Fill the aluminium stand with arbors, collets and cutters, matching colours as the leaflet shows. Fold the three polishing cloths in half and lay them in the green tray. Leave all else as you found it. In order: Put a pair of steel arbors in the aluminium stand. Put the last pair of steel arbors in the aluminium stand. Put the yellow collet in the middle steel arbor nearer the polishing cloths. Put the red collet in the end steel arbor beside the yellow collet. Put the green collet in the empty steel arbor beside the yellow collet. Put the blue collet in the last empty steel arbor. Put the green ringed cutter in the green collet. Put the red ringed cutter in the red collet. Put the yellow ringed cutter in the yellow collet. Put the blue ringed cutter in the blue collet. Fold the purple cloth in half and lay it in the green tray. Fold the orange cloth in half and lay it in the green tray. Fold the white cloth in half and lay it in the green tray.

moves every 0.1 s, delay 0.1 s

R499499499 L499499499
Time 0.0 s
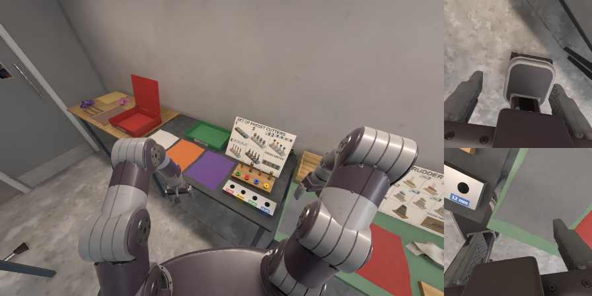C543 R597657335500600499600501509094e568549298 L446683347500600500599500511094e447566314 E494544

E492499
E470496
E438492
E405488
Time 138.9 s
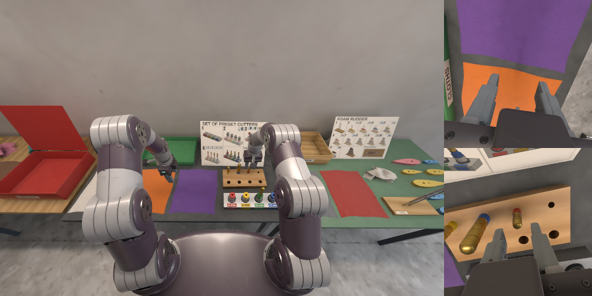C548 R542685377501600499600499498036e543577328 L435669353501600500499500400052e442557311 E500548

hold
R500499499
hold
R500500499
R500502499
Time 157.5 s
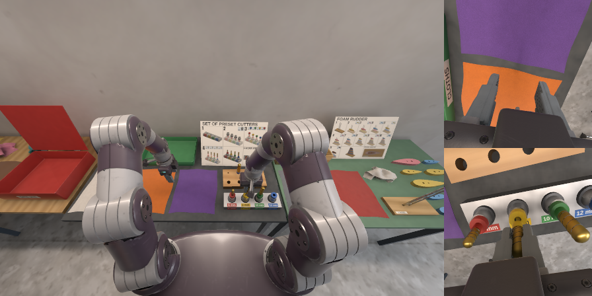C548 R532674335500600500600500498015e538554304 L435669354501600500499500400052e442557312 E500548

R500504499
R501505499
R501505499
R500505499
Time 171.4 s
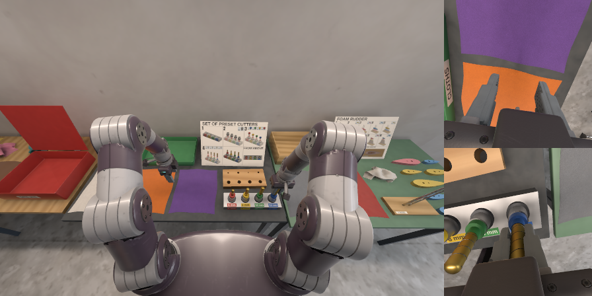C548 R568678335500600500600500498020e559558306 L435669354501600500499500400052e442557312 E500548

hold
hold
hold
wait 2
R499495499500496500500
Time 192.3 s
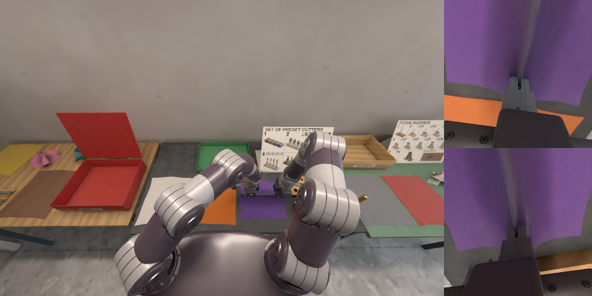C548 R577699339500600500500500600003e569577318 L535698340500600500500500400002e503588311 E500548

R500478499 L500478500
R499478499 L499478499
R499479499 L499479499
R499479499 L499479499
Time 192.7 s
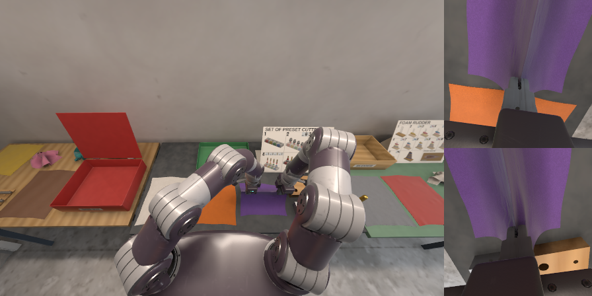C548 R577690339500600500500500600003e567569314 L535689341500600500500500400002e502581309 E500548

R499479499 L499478500
R499478500 L499478500
R499478499 L499479499
R499479499 L499479499
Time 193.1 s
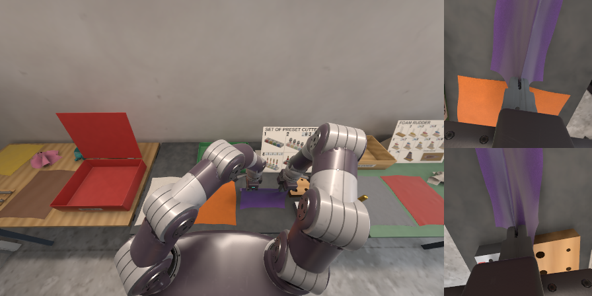C548 R577681339500600500500500600003e565562310 L535680341500600500500500400002e499575307 E500548

R499479499 L499479499
R499479499 L500478499
R499479499 L499479499
R499478499 L499478499
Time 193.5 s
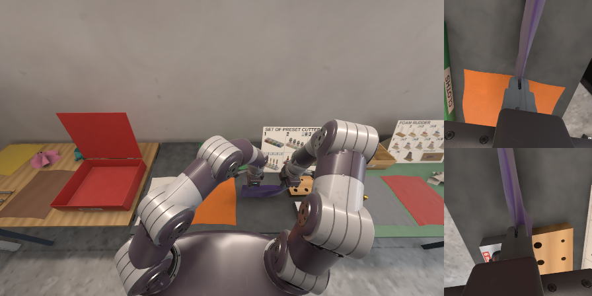C548 R577672339500600500500500600003e563556305 L535671341500600500500500400002e497569305 E500548

R499479499 L499479499
R499484499 L499484499
R499489499 L499489499
hold
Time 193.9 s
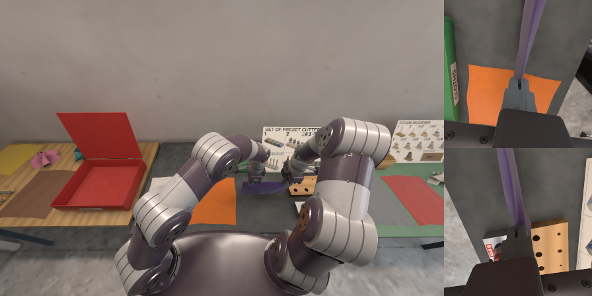C548 R577665339500600500500500600003e562552301 L535664341500600500500500400002e495565303 E500548

R499498499 L500498500
hold
L499499499
hold
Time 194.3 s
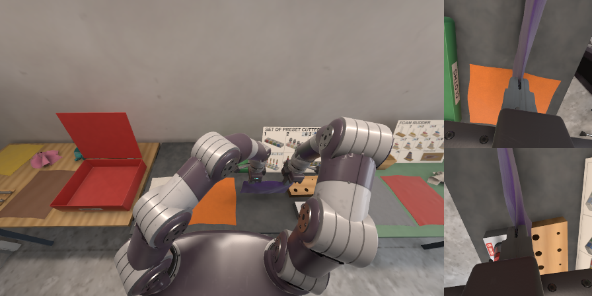C548 R577664339500600500500500600003e561551300 L535663341500600500500500400002e495564303 E500548

hold
hold
hold
hold
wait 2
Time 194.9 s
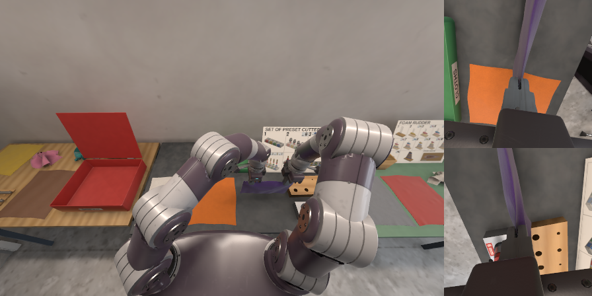C548 R577664339500600500500500600003e561551300 L535663341500600500500500400002e495564303 E500548

hold
hold
R493498503 L493498503
R486497508502500500500 L486497508502500500500
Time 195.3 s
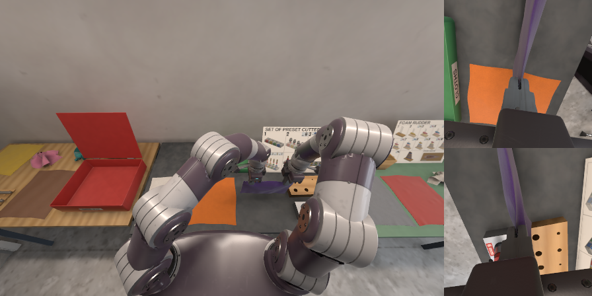C548 R577664339500600500500500600003e561551300 L535663341500600500500500400002e495564303 E500548

R480496513503500500500 L480496513503500500500
R476495515504500500500 L476496515504500500500
R475495516504500500500 L474495516504500500500
R474495516505500500500 L474495516504500501500
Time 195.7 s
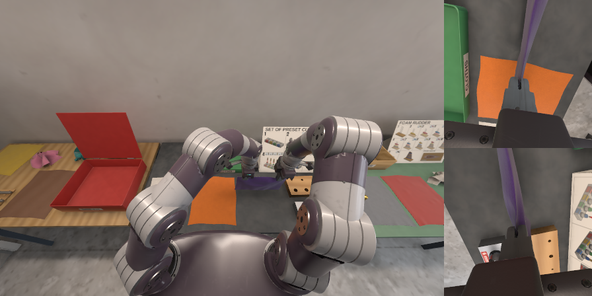C548 R569663345500600504500496600003e557551301 L526662347501600504500504400002e491562304 E500548

R474495516505499501500 L475495516504500501500
R475495516504499501500 L475496516504500500500
R475495517504500500500 L475495516504500500500
R474495517505500500500 L475495516504500501500
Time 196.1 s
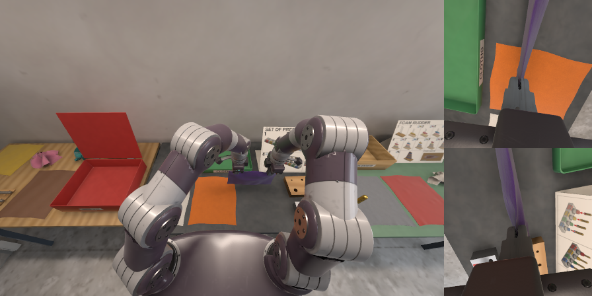C548 R559661353500600510500490600003e552551302 L516660354501600510500510400002e485559306 E500548

R474495516505500501500 L475495516505500501500
R475495515504500501500 L474495516505500500500
R475495516504500501500 L474495516504500500500
R474495516504500500500 L475495516504500500500
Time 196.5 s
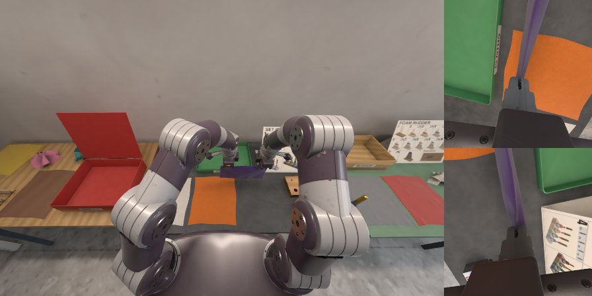C548 R548659360500599516500484599003e547551304 L506658362501599516499516401002e479558307 E500548

R475496516504500500500 L476496517504500501500
R476496517505500501500 L476496517504499501500
R479496519505500501500 L479496519505499500500
R481496521505500500500 L482496521505500500500
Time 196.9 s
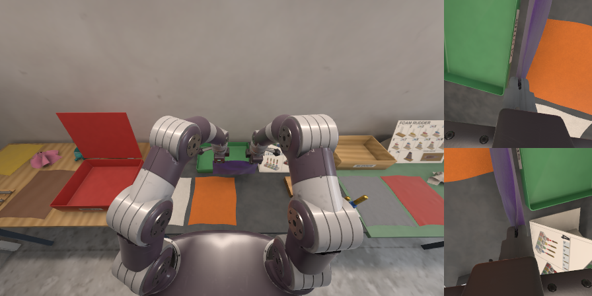C548 R538658368500598522500478598003e542552306 L496657370500598521500521402002e474557309 E500548

R484497523505500500500 L484497523506500501500
R487498525506500500500 L487498525507500500500
R490498527507500501500 L490498527507500500500
R492498528508499501500 L492499528507500500500
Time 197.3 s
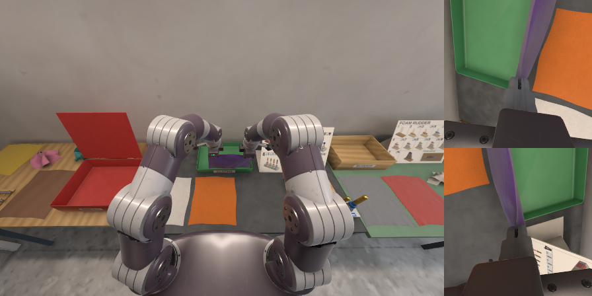C548 R532658379501596528500472596003e539556310 L490656380500596529500529404002e471558312 E500548

R494499529508500500500 L494499529507500500500
R494499529507500500500 L494499529507500500500
R494499529507500500500 L493499529507500500500
R494499529507500500500 L494499529508500500500
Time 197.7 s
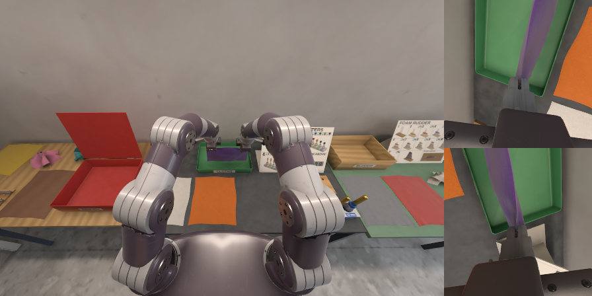C548 R529658391500593538500462593003e537560315 L487656393500593538500538407002e470563317 E500548

R494499529507500500500 L494499529508500500500
R494498529508500500500 L494499529507500500500
R494498529508500500500 L494499529507500500500
R494498529507500500500 L494498529507500500500
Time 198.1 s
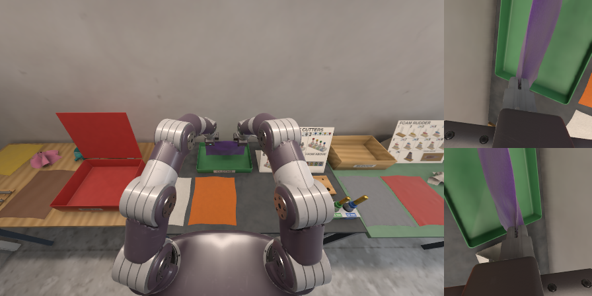C548 R527658404500588547500453588003e536566320 L484656406500589546500546411002e469568322 E500548

R494499529507500500500 L494499529508500500500
R494500528507500500500 L494500528508500500500
R495502526508500500500 L495503526507499500500
R496506524507500500500 L496506524507499500500
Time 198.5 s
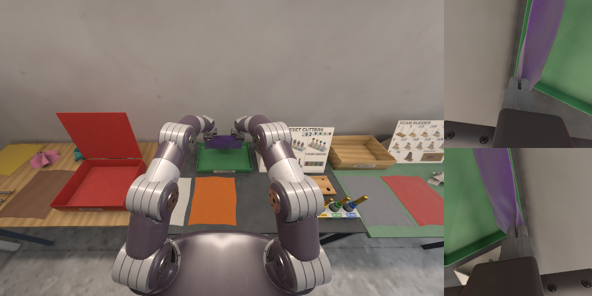C548 R524658417500584554500446584003e534573325 L482657419500584555500555416002e467575327 E500548

R497511521506500500500 L497511521506500500500
R498516518505500500500 L498516518505500500500
R500520515505500500500 L499521515505500500500
R501522513505500500500 L501522513505500500500
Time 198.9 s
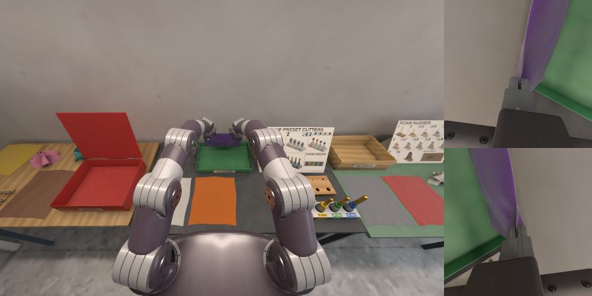C548 R523664426500580560500440580003e533583330 L480663428500580560500560420002e467584332 E500548

R501518509504500500500 L501518509
R501512505 L501512505503500500500
R501506501 L501505501
R500501499501500500500
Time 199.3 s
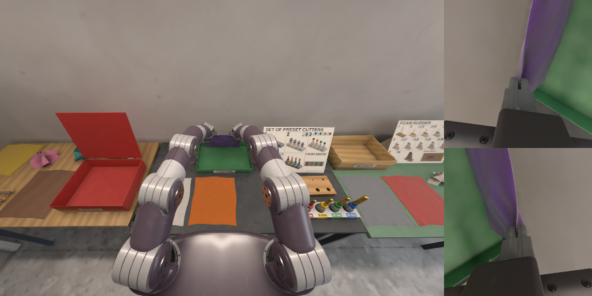C548 R523671430500577564500436577003e533591333 L481670432500577564500564423002e467593334 E500548

hold
hold
R500499499
hold
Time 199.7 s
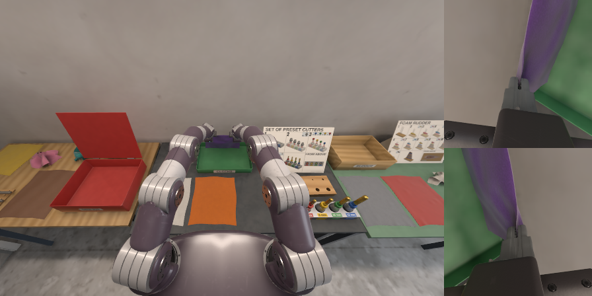C548 R523671430500577564500436577003e533592333 L481670432500577564500564423002e468594335 E500548

hold
hold
hold
hold
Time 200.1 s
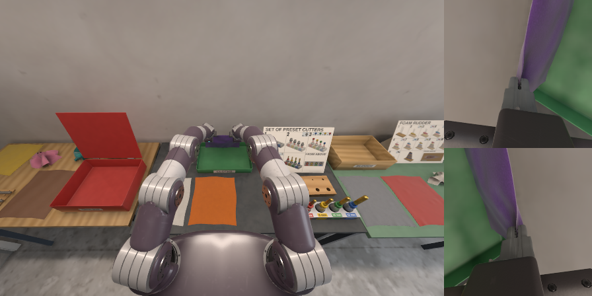C548 R523671430500577564500436577003e533592333 L481670432500577564500564423002e468594335 E500548

hold
hold
hold
hold
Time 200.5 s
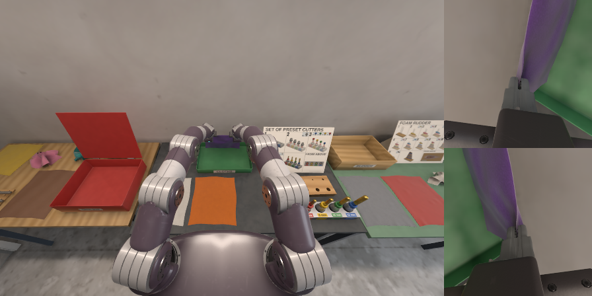C548 R523671430500577564500436577003e533592333 L481670432500577564500564423002e468594335 E500548

L500499498
hold
hold
R500502498 L501502498
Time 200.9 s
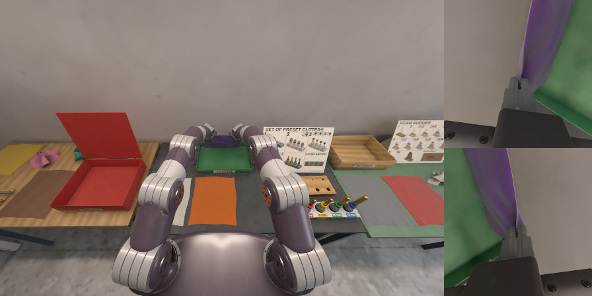C548 R523671430500577564500436577003e533592333 L481670432500577564500564423002e468594334 E500548

R501506497 L501506496
R501509495 L500510494
R501510494 L500510493500501500500
R500510491 L500510490499501500500
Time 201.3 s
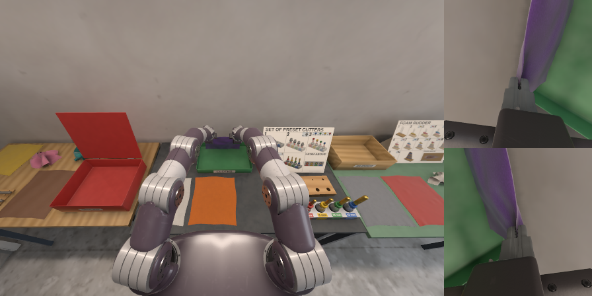C548 R523674429500577564500436577003e533593333 L481674430500577564500564423002e468595334 E500548

R500509489499500501500 L500509488499500500500
R500508487 L500509487498500500500
R501509487498500500500 L501508487498500500500
R500509487 L501508487498500500500
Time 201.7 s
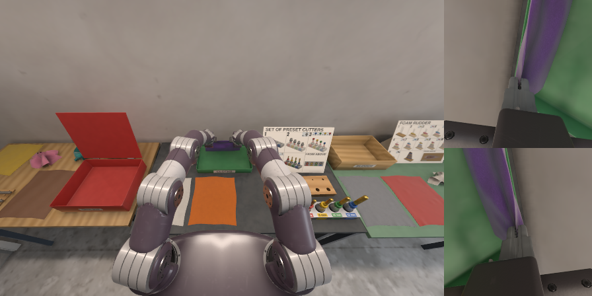C548 R523679425500578563500437578003e533594332 L481678426500578562499562422002e468595334 E500548

R500509487498500500500 L500509487
R500509487498500500500 L500510487498500500500
R500509488498500500500 L500509488498500500500
R500510488498500500500 L500510488498500500500
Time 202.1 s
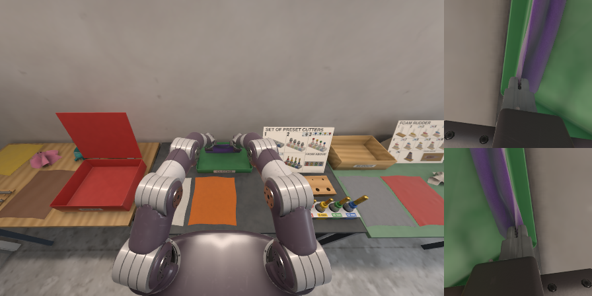C548 R524683420500579561500439579003e533594331 L481682422501580560499560420002e468595332 E500548

R500510488498500500500 L500510488498500500500
R500510488498500500500 L500509488498500500500
R500510488498500500500 L500509487498500500500
R500509488498500500500 L500510487498499500500
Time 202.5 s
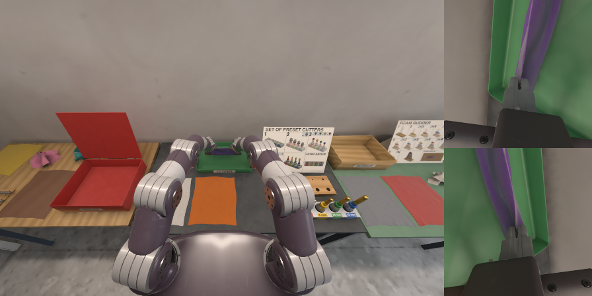C548 R524688416500581558500442581003e533596330 L481687417500581558499558419002e468596331 E500548

R500509487498500500500 L500510488498500500500
R500510487498500500500 L500509488498500500500
R500510488498500499500 L499509487498500500500
R500509488498500500500 L500509488498500500500
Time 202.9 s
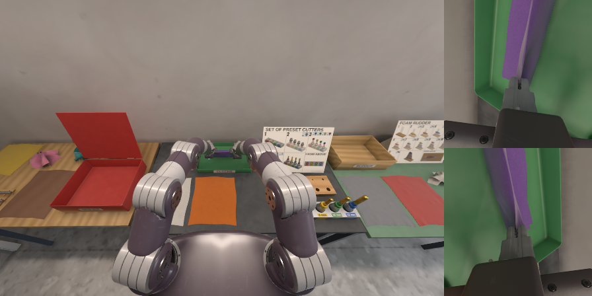C548 R523692411500583556500444583003e533597328 L481691412500583555500555417002e468597330 E500548

R500509488498500500500 L500509488
R500510488498500500500 L500510487498500500500
R500510488498500500500 L500509488498500500500
R500509488498500500500 L500510487498500500500
